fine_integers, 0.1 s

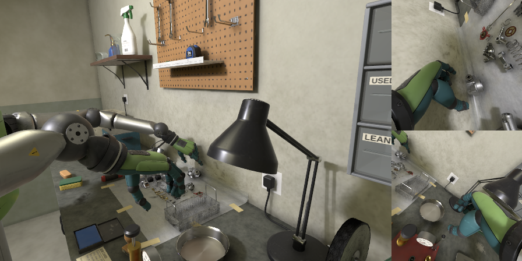R 498 -348 252, 24 9 -97, 93 27 25, 45, tips 15 16 124, 21 76 126, 4 77 125, -13 77 121, -27 80 109. L 778 214 85, 46 26 -85, -54 84 -4, 58, tips 15 3 124, 15 -96 125, 6 -44 74, -10 -40 66, -22 -39 59. Camera 418 -795 496, 35 91 -23, 93 -36 -4
49793,-34835,25226,17927,23866,3239,4539,1528,1636,12429,2142,7643,12558,448,7709,12541,-1281,7707,12118,-2741,7972,10940,77810,21403,8475,-7471,24817,1608,5777,1532,293,12420,1498,-9602,12530,590,-4367,7385,-977,-4001,6591,-2174,-3856,5938

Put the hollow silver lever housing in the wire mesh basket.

49801,-34844,25218,17928,23868,3242,4535,1538,1588,12429,2139,7648,12556,451,7715,12537,-1285,7712,12114,-2787,8033,10935,77799,21357,6063,-7049,24982,2150,5789,1536,302,12417,1507,-9617,12514,589,-4364,7362,-988,-4010,6628,-2102,-3931,5859
